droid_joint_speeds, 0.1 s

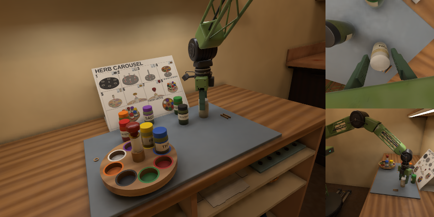R joints 10 68 61 0 52 -55, 1086 -188 64, 0 0 -100, 71 -71 0, 58. Torso joints 816. Base. Camera 512 258 372, 84 -37 -39, -44 -89 -11

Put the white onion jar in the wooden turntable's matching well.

[0.00, 0.00, 0.00, 0.00, 0.00, 0.00, 0.63, 0.000, 0.000, 0.000, 0.00]
